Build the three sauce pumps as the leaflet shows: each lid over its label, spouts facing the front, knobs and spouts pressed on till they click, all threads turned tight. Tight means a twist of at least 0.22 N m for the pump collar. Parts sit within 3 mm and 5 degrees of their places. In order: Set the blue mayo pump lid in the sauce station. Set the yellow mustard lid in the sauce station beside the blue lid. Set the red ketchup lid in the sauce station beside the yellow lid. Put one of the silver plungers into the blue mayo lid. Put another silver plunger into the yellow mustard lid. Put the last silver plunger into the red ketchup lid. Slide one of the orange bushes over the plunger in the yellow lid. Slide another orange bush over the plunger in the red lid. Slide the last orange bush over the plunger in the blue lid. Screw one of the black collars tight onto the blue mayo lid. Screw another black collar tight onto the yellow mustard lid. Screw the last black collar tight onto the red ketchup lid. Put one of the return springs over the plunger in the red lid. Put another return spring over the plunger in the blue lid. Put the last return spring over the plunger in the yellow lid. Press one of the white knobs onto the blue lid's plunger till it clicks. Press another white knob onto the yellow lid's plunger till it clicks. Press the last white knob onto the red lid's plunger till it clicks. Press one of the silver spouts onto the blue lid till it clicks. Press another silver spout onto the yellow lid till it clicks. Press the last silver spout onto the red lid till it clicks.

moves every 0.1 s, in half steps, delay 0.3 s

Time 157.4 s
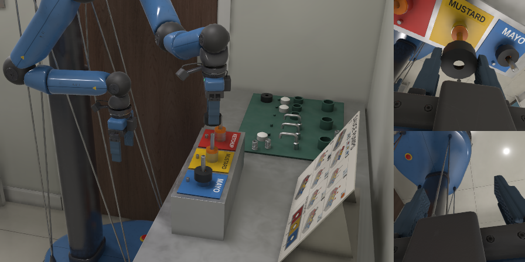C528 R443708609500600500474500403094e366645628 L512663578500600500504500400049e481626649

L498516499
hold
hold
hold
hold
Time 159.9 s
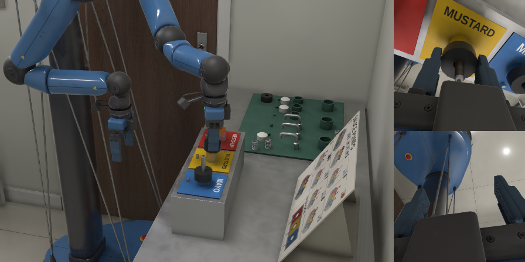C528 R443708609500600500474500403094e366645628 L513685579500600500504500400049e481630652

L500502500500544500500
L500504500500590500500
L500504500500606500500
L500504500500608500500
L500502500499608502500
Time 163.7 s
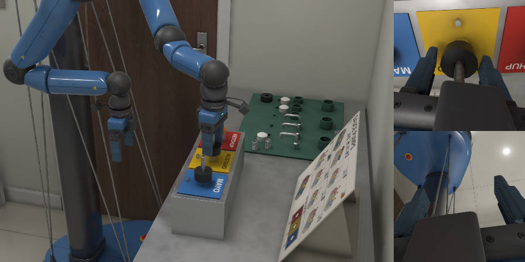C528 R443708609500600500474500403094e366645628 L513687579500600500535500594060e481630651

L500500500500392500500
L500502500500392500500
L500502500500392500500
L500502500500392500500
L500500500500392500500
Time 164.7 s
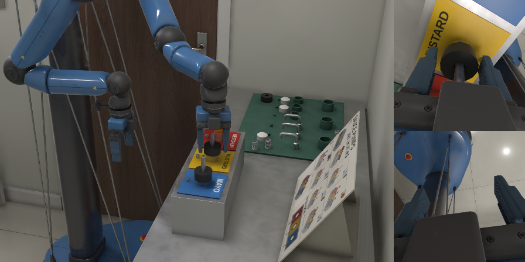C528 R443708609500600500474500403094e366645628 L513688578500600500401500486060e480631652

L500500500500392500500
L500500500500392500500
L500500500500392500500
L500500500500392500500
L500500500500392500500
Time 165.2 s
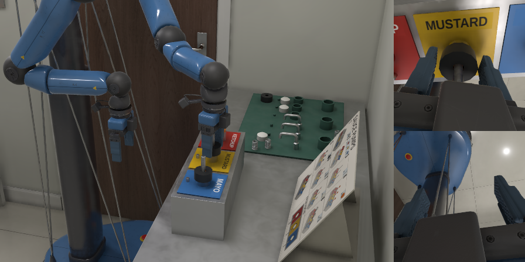C528 R443708609500600500474500403094e366645628 L513689578500600500462500408060e480630652

L500500500500392500500
L500500500500392500500
L500500500500392500500
L500502500500392500500
L500502500500392500500
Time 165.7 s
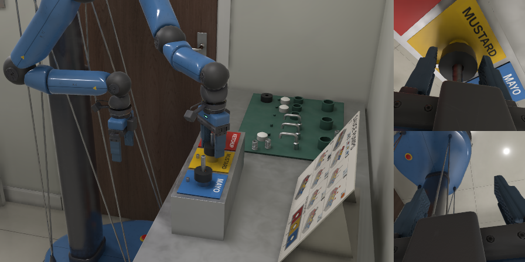C528 R443708609500600500474500403094e366645628 L513689578500600500560500420060e480630651

L499500502500400500500
L499500502500438500500
L500500500500478500500
hold
L500500500500500500460
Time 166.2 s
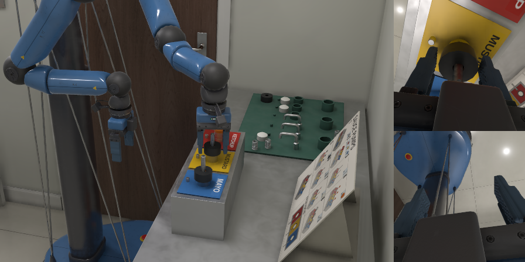C528 R443708609500600500474500403094e366645628 L513689578500600500600500508060e480630651

L500500500500500500460
L500500500500500500460
hold
hold
L499498502500500500460
L499498502500508500490
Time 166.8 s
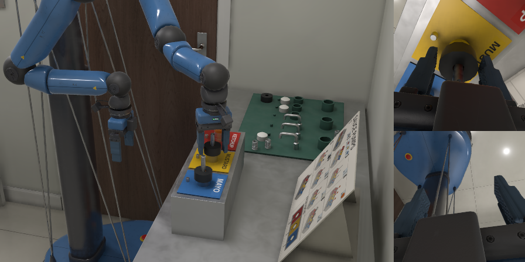C528 R443708609500600500474500403094e366645628 L513689578500600500598500518060e481630651

L500498500500546500490
L500498500500588500490
L500498500500606500500
L502500501500608500500
L502498501500608500500
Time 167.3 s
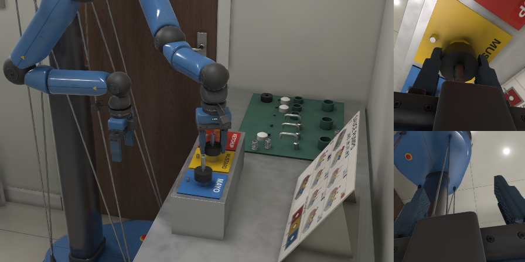C528 R443708609500600500474500403094e366645628 L513689578500600500600500503049e480630652

L502498501500608500500
L503500499500608500500
L503500499498608499500
L503500499498608499500
L503500499498608499500
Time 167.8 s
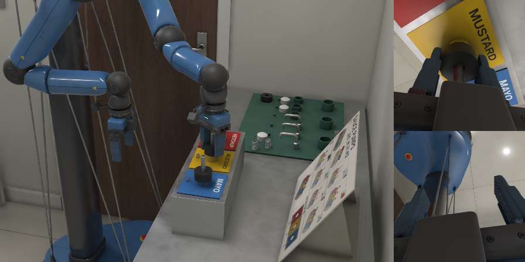C528 R443708609500600500474500403094e366645628 L513689578500600500555500416049e480630651

L503500499498608499500
L504500497498608499500
L504500497498608499500
L502500496497610501500
L502500496497608501500
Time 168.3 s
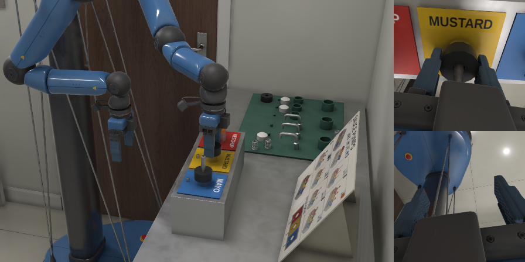C528 R443708609500600500474500403094e366645628 L513690579500600500456500410049e480631652

L502500496498608499500
L501500498498608499500
L501500498499608502500
L501500498499610502500
L501500498499608502500
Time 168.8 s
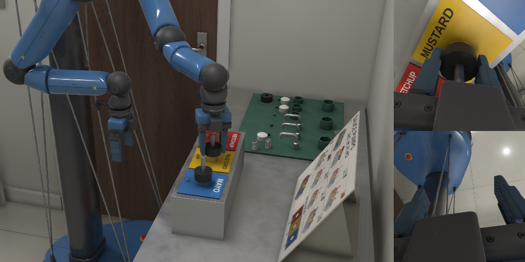C528 R443708609500600500474500403094e366645628 L513690579500600500400500492049e480630652

L498500499500608500500
L498500499500608500500
L498500499499608502500
L498500499499608502500
L497500501500608500500
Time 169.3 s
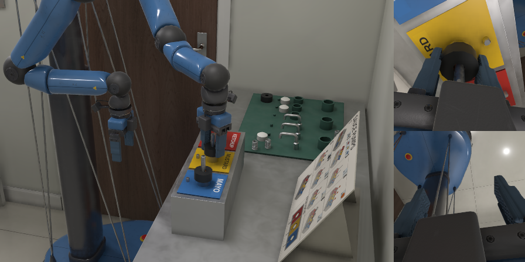C528 R444708609500600500474500403094e366645628 L513690578500600500442500581049e481630651

L499500502500610500500
L499500502502610501500
L500500500500600500500
L500500500500562500500
L499498502502522501500
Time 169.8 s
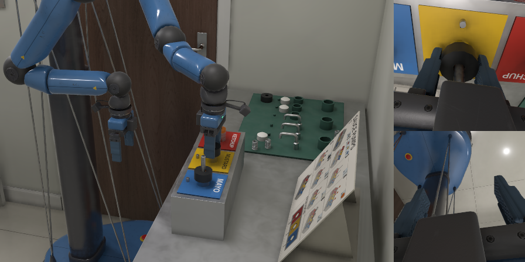C528 R444708609500600500474500403094e366645628 L513690578500600500531500595049e480630652

hold
hold
hold
hold
L498498499
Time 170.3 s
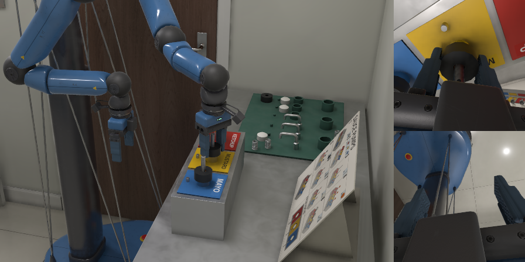C528 R443708609500600500474500403094e366645628 L513690578500600500579500562049e480630651

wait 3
L500498500500500500511
L500498500500492500500
L500498500500454500500
L499498502500414500500
L499500502500396500500
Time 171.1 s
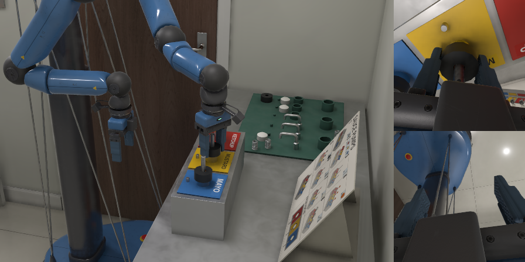C528 R443708609500600500474500403094e366645628 L513690578500600500578500563049e480630651

L500500500502392501500
L500500500502392501500
L500500500500392500500
L499500502500392500500
L500500500500392500500
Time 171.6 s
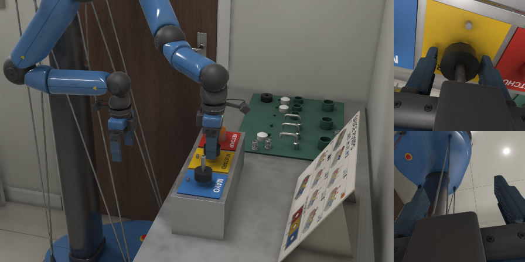C528 R443708609500600500474500403094e366645628 L513690578499600500504500600060e480630651

L500500500500392500500
L500498500500392500500
L500498500500392500500
L500500500500392500500
L499500502500392500500
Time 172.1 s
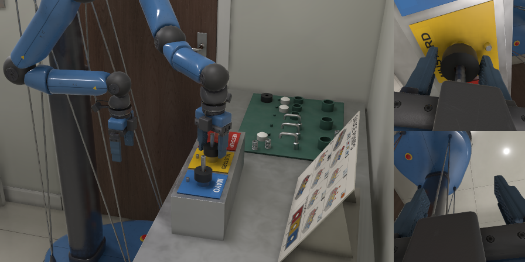C528 R443708609500600500474500403094e366645628 L513690578500600500416500555060e480630651

L499500502500392500500
L500500500500392500500
L500498500500392500500
L500498500500392500500
L500500500500392500500
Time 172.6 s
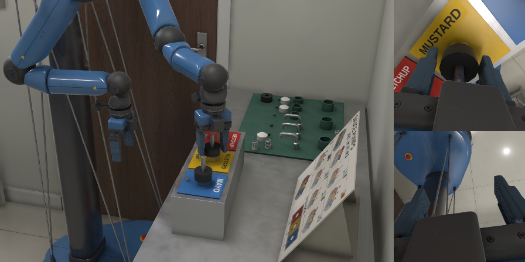C528 R443708609500600500474500403094e366645628 L513690578500600499410500456060e480631652

L500500500500392500500
L500498500500392500500
L500498500500392500500
L500500500500392500500
L500500500500392500500
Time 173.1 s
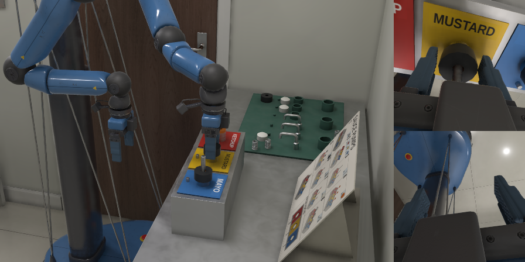C528 R443708609500600500474500403094e366645628 L513690578501600500492500400060e480630651

L500498500500390500500
L500498500500392500500
L499500502500392500500
L499500502500392500500
L500500500500400500500
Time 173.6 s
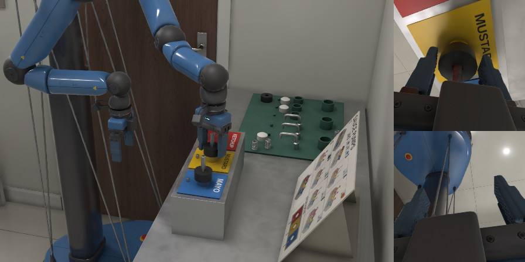C528 R443708609500600500474500403094e366645628 L513690578500600501582500442060e480630651

L500498500500438500500
L500498500500478500500
L500500500
L500500500500500500460
L500500500500500500460
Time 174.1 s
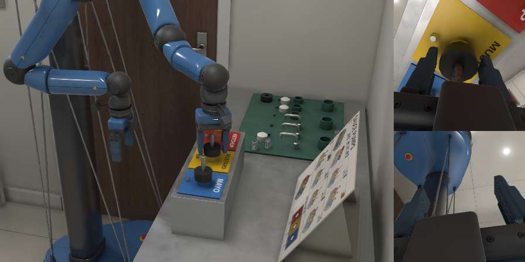C528 R443708609500600500474500403094e366645628 L513689578499600501598500518060e481629651

L500500500500500500460
hold
L500498500498502499460
L500498500498502499490
L500500500500508500490
L500500500500546500490
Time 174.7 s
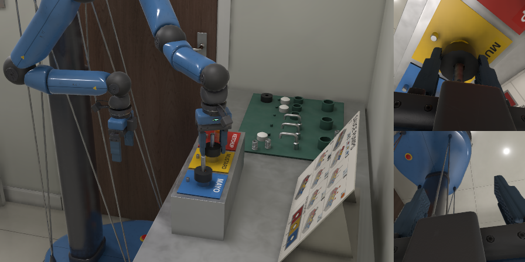C528 R443708609500600500474500403094e366645628 L513690578499600501598500518049e481629651

L500500500498586499500
L500500500498604499500
L500500500500608500500
L500500500500610500500
L502500501497610501500
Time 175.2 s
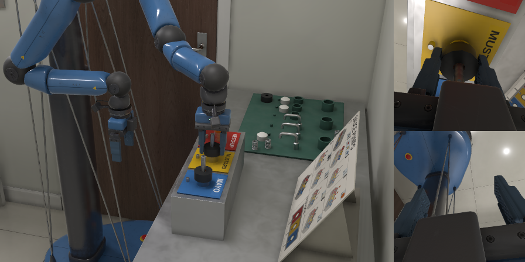C528 R443708609500600500474500403094e366645628 L513690578500600501596500474049e480630651

L502500501499608502500
L502500501500608500500
L503500499500610500500
L503500499499610502500
L500500500499608502500
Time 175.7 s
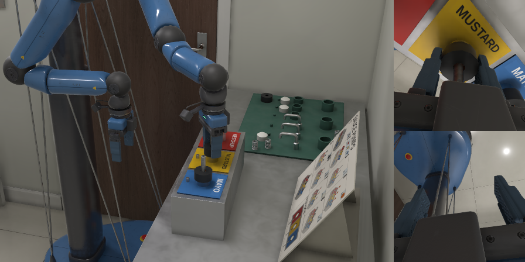C528 R443708609500600500474500403094e366645628 L512690578500600501526501403049e480630651

L500500500500608500500
L501500498500610500500
L501500498499610502500
L501500498499608502500
L501500498500608500500
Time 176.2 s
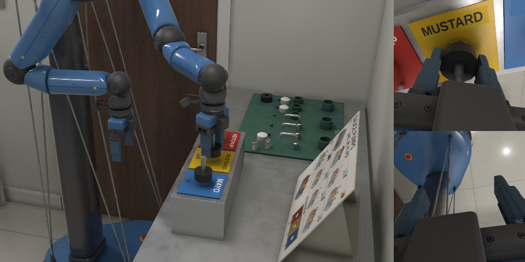C528 R443708609500600500474500403094e366645628 L513690578501600500430500429049e480630652

L499500497500610500500
L499500497500610500500
L499500497500608500500
L498500499500608500500
L498500499500610500500
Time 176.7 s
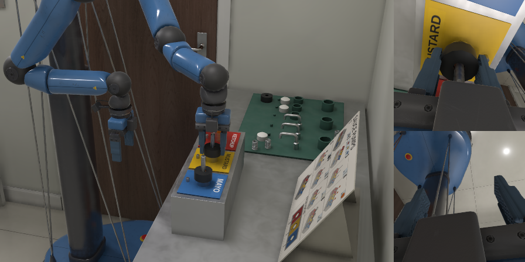C528 R444708609500600500474500403094e366645628 L513690579500600500403500525049e480631652

L498500499500610500500
L498500499500610500500
L498500499500610500500
L498500499500608500500
L498500499500608500500
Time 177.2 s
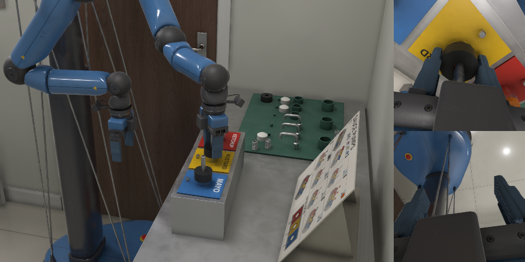C528 R444708609500600500474500403094e366645628 L513690578499600499472500596049e480630652

L498500499500608500500
L499500502500602500500
L499500502500564500500
hold
L500498500
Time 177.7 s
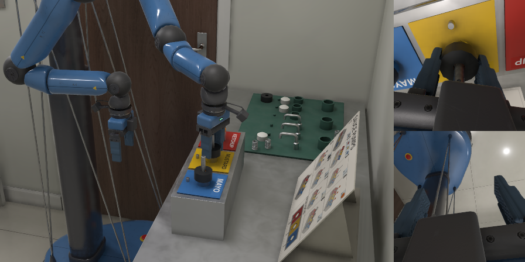C528 R443708609500600500474500403094e366645628 L513690578499600500568501573049e481630651

hold
L500498500500500500511
L500498500501500498500
L500498500501492498500
L500500500501454498500
L500500500500412500500
L500500500500394500500
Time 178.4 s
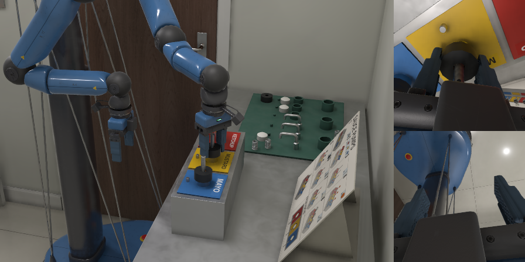C528 R443708609500600500474500403094e366645628 L513690578499600500581500559049e480630651

L500500500500392500500
L500500500500392500500
L499500502500392500500
L499500502498390499500
L500498500498390499500
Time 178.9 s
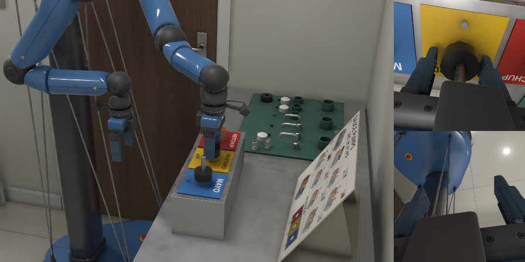C528 R443708609500600500474500403094e366645628 L513690578500600500518500598060e481630651

L500500500500392500500
L500500500500392500500
L500500500500392500500
L500500500500392500500
L500500500500390500500
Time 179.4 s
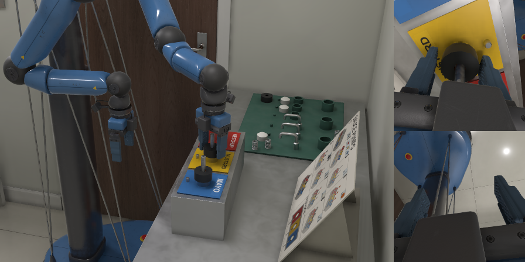C528 R443708609500600500474500403094e366645628 L513690578500600499424501565060e480631652

L500500500500390500500
L500498500500392500500
L500498500498392499500
L500500500498392499500
L499500502499392502500
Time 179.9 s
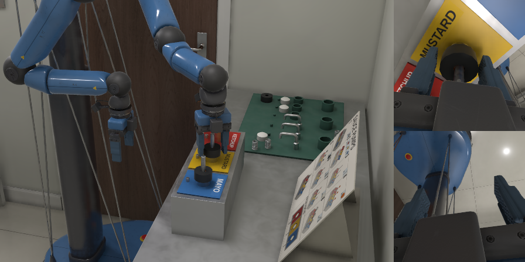C528 R443708609500600500474500403094e366645628 L513690578501600500406501467060e480630652

L499500502499390502500
L500500500500390500500
L500500500500392500500
L500498500500392500500
L500500500500392500500
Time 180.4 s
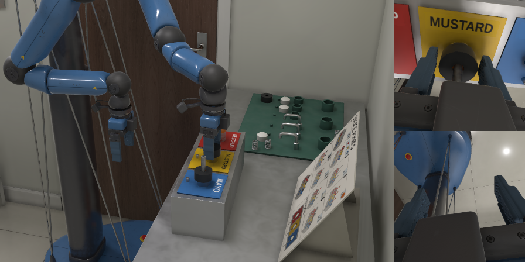C528 R443708609500600500474500403094e366645628 L513690578501600500470500404060e480630652

L500500500498392499500
L500498500498390499500
L500498500500390500500
L500500500500392500500
L500500500500400500500
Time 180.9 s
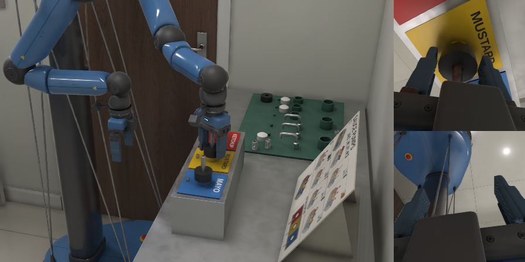C528 R443708609500600500474500403094e366645628 L513690578501600500575500433060e480630651

L500500500500438500500
L500498500500478500500
L499500502
L499500502500500500460
L500500500500500500460
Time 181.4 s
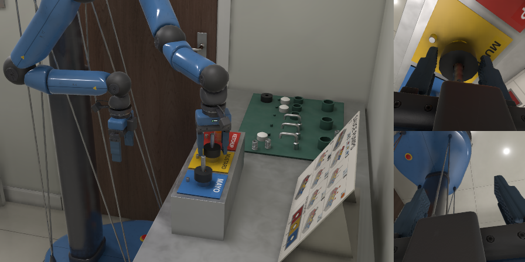C528 R443708609500600500474500403094e366645628 L513690578500600501599500514060e480629651

L500498500500500500460
hold
L500500500500502500490
L500500500500502500490
L500500500500508500490
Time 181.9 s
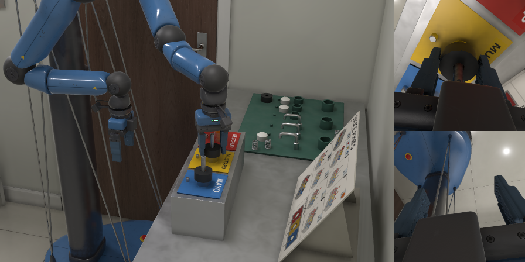C528 R443708609500600500474500403094e366645628 L513690578500600501598500518050e480630651

L500500500500544500500
L500500500500584500500
L500500500500602500500
L500500500500604500500
L500500500500606500500
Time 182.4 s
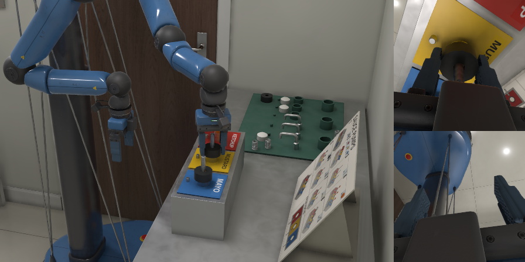C528 R443708609500600500474500403094e366645628 L513690578500600501600500503049e480630651

L503500499500606500500
L503500499500606500500
L502500501500604500500
L502500501500604500500
L502500501500606500500
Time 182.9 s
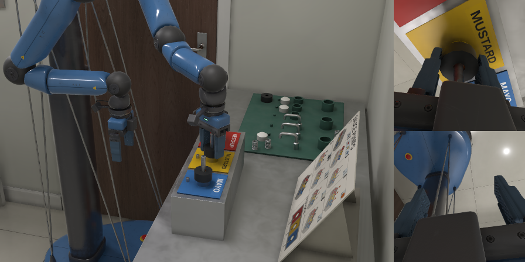C528 R443708609500600500474500403094e366645628 L513691578501600500557500418049e480630651

L503500499500606500500
L501500498500606500500
L501500498501606498500
L501500498501604498500
L501500498500604500500
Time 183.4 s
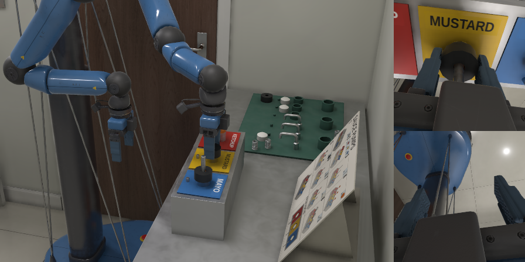C528 R443708609500600500474500403094e366645628 L513691578501600500471500404049e480631652

L501500498500606500500
L501500498501606498500
L501500498501606498500
L499500497500606500500
L499500497500598500500
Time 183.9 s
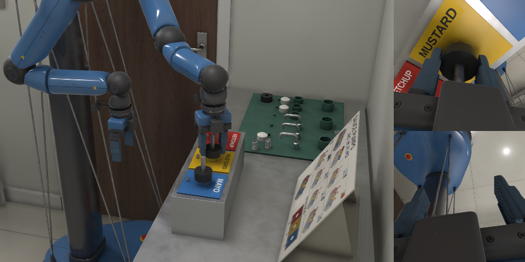C528 R443708609500600500474500403094e366645628 L513691578500600499404500473049e480631652

L498500499500562500500
L501500498
L501500498500506500500
hold
L503500499500502500512
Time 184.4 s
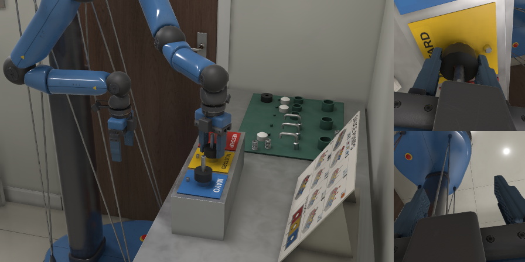C528 R443708609500600500474500403094e366645628 L512691578500600499422500563049e480630652

hold
L503498499
hold
L500494500
L497470501
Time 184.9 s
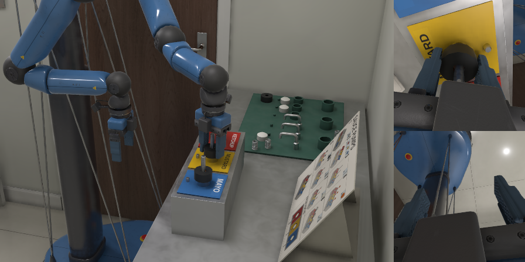C528 R443708609500600500474500403094e366645628 L512691578500600500424500565048e480630651

L497442501500500500507
L499418502
L503410504
L518428518500492500500
L538456536500484500500
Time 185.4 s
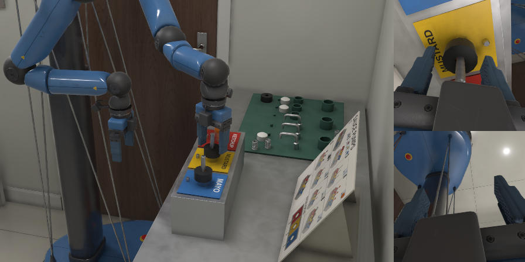C528 R444708609500600500474500403094e366645628 L513684578500600499424500565067e480630651

L558490559500476500500
L569512573500472500500
L572524581502470501500
L567528581500468500500
L563532581500468500500
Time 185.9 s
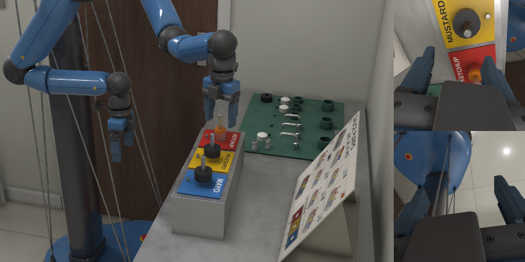C528 R443708609500600500474500403094e366645628 L518668584500600499419501559067e484632655

L560534582500468500500
L556534587500468500500
L552532591499466502500
L546530593497466501500
L542530598498466499500
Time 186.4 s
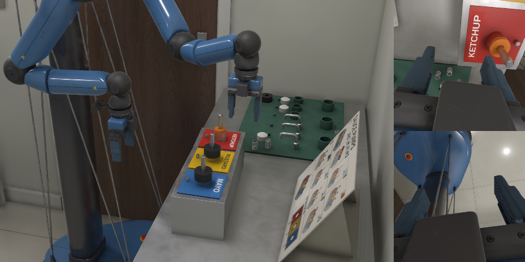C528 R443708609500600500474500403094e366645628 L539677608500600498404501529067e491641669

L536528600501466498500
L531524601500466500500
L527522602500466500500
L524522602502464501500
L522520606502464501500
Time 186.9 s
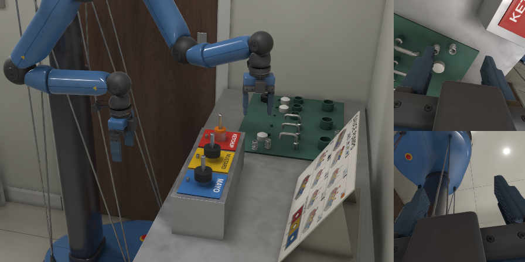C528 R444708609500600500474500403094e366645628 L551685635501600497400501497067e492650685

L522518606503466499500
L520518605503466499500
L520516607504464502500
L520516607504464502500
L520514605504466502500
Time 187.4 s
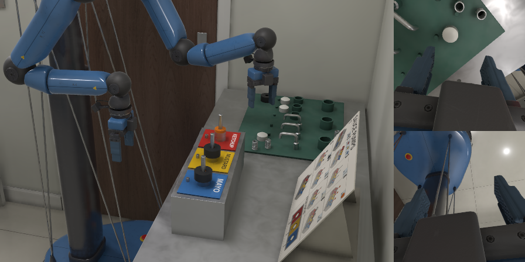C528 R443708609500600500474500403094e366645628 L558690661501600497406500467067e489656699

L520514607502466501500
L520514607502466501500
L520514607502466501500
L520512605502466501500
L520514605502466501500
